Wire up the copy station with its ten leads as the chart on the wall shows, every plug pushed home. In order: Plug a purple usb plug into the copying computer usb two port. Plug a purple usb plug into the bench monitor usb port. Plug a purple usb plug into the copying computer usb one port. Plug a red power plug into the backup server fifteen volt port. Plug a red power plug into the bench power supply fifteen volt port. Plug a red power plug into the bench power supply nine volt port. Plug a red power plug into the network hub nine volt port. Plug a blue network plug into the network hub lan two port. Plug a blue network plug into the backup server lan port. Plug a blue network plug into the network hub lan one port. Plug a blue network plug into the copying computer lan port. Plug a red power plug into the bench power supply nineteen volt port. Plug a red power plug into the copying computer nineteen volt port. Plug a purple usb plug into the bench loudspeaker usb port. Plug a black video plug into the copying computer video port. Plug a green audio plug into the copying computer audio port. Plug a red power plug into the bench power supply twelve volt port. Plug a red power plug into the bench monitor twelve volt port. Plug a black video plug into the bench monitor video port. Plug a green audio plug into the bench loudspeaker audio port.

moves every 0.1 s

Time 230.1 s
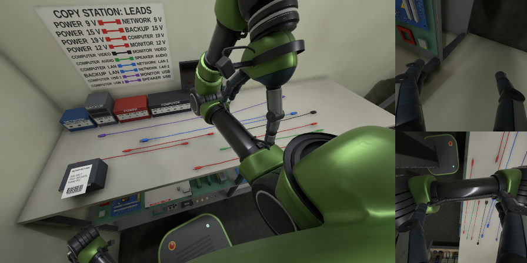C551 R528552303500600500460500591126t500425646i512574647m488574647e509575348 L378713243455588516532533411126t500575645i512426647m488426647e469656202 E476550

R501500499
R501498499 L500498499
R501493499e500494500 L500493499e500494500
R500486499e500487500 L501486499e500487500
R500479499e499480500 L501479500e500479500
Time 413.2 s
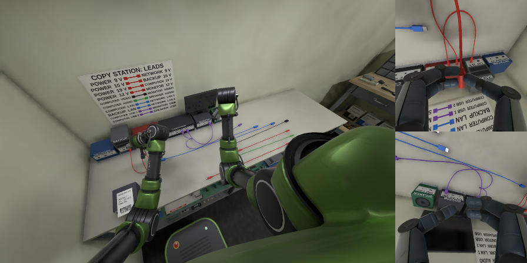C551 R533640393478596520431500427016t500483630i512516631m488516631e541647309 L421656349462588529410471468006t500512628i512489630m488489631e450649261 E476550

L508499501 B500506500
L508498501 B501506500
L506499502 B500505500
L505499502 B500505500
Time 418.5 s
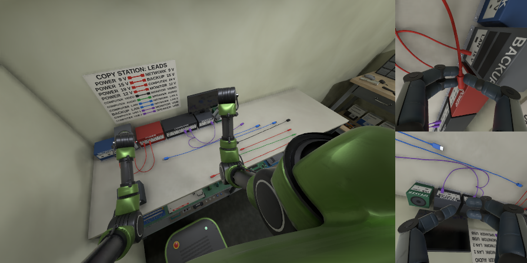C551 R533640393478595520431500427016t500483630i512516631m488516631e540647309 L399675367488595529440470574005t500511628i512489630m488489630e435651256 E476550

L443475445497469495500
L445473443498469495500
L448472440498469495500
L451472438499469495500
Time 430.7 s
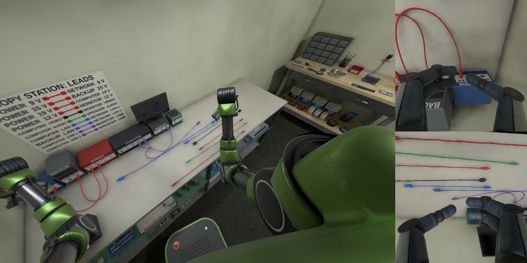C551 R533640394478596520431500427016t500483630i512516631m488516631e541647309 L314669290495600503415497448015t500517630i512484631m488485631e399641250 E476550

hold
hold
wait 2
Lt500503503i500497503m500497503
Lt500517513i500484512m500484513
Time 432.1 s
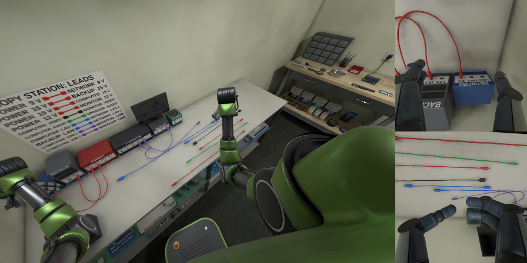C551 R533640393478596520431500427016t500483630i512516631m488516631e541647309 L314668290496600502415497448126t500575646i512427647m488426647e399641250 E476550

R501491499e500491501 L501490499e499491501
R501482499e500482501 L501481499e499482501
R501473499e499474502 L501472499e499474501
R501467499e499470504 L501467499e498471502
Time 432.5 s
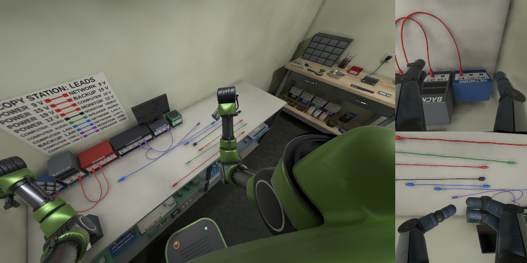C551 R533639393478596520431500427016t500483630i512516631m488516631e541647309 L315667289496600502415497448126t500575645i512426647m488425647e399641250 E476550

R501467499e499470504 L501467499e498470502
R501470499e499471502 L501470499e498471502
R501473499e500472501 L501472499e499471501
R501473499e500472501 L501472499e499471501
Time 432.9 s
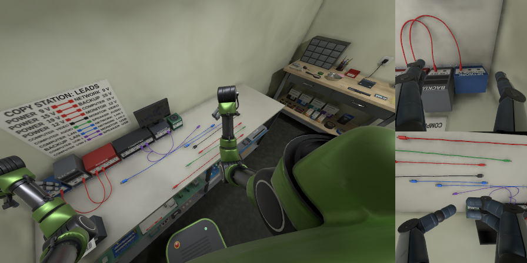C551 R533638393478596520431500427016t500483630i512516631m488516631e541647310 L315666289496600502415497448126t500575645i512426647m488425647e399640250 E476550

R501473499e500472500 L501472499e499471501
R501475499e500473499 L501474499e500472501
R501481499e500477497 L501481499e501475500
hold
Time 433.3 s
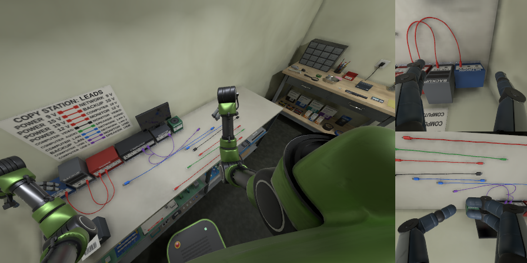C551 R533639393478596520431500427016t500483630i512516631m488516631e541647309 L315667289496600502415497448126t500575645i512426647m488425647e399641250 E476550

hold
hold
hold
L505502510506496500500t500497501i500502500m500503500
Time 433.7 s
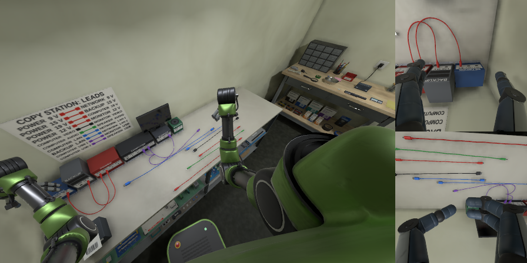C551 R533640393478596520431500427016t500483630i512516631m488516631e541647309 L315668289496600502415498448126t500575645i512426647m488425647e399641250 E476550

L511506520512492499500t500488501i500511500m500512500
L517511532519486498500t500488500i500511499
L521514540524481497500t500490499i500510499m500510499
L524514545526477496500t500491499i500510499m500510499
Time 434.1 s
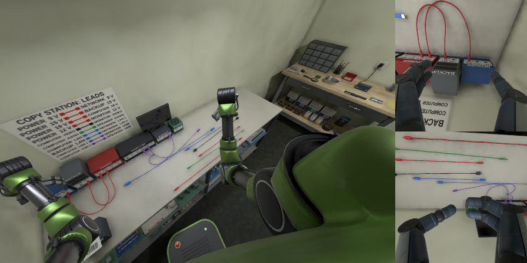C551 R533640393478596520431500427016t500483630i512516631m488516631e541647309 L318671297496599515420506440110t500564646i512437647m488437647e401642250 E476550

L526514546527475495500t500489500i500511500m500511500
L526511544527473494500t500488500i500512500m500511500
L527510541526472492500t500488500i500512500m500512500
L526509538525471490500t500489500i500512500m500511500
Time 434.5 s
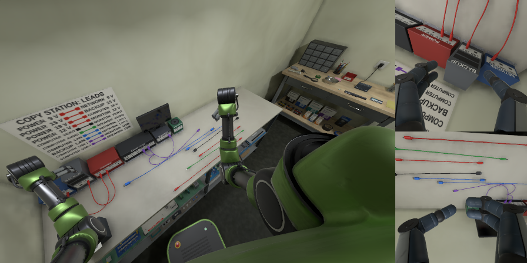C551 R533640393478596520431500427016t500483630i512516631m488516631e541647308 L326675312493590542441530425087t500552646i512449647m488448647e406645250 E476550

L526508534523470489500t500488500i500512500m500512500
L525509530521469487500t500488500i500512500m500512500
L525508527520469486500t500488500i500512500m500512500
L526509522518468485500t500488500i500512500m500512500
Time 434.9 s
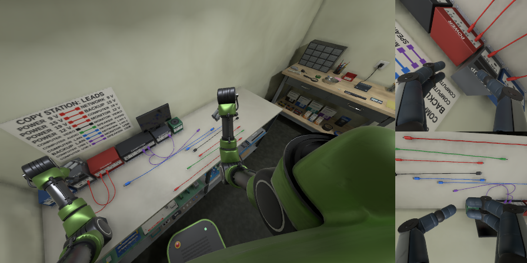C551 R533640393478596520431500427016t500483630i512516631m488516631e541647309 L335678325484577562477558422056t500537646i512464647m488464647e410647249 E476550

L526509518516468484500t500488500i500512500m500512500
L526511514513467483500t500488500i500512500m500512500
L527512511511467482500t500490497i500507498m500508498
L528514507509467481500t500497500i500502500m500503500
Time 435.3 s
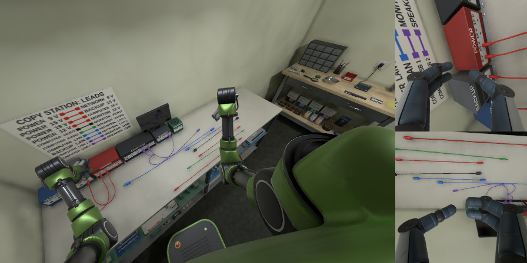C551 R533640393478596520431500427016t500483630i512516631m488516631e541647309 L343682331474571566517570431029t500523645i512477646m488477647e415650247 E476550

L530515504507467480500t500492497i500506498m500506498
L531517500505467480500t500482493i500515496m500515496
L533518497502468479500t500497500i500502500m500503500
L536519493500468478500t500491497i500508498m500508498
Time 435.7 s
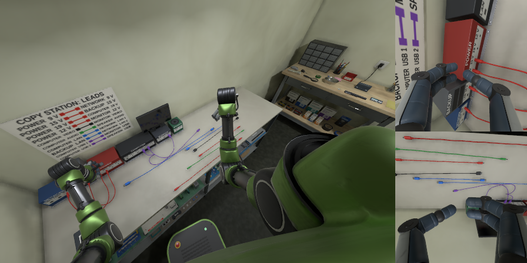C551 R533640393478596520431500427016t500483630i512516631m488516631e541647309 L352687332466573559555566449007t500510641i512487644m488487644e419652245 E476550

L537519490498468477500t500512505i500493503m500493503
L541520487496468477500t500509503m500494502
L542520485494470477500
L542518484492472479500
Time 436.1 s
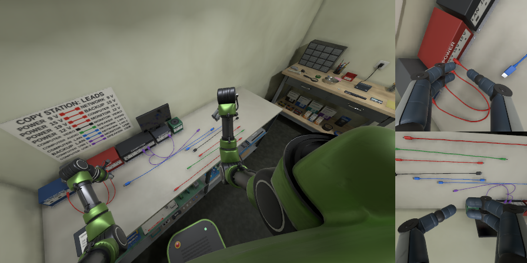C551 R533640393478596520431500427016t500483630i512516631m488516631e541647309 L365694328467584544584547472023t500520645i512481646m488481646e423654243 E476550

L539516484491476481500
L532512486492481484500i500499500
L525509488494486488500
L516504492496491492500
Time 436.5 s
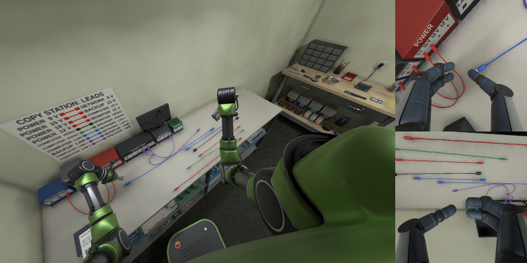C551 R533640393478596520431500427016t500483630i512516631m488516631e541647309 L376699323475592529595529490025t500521645i512480647m488480647e426655242 E476550

hold
L503500498
hold
hold
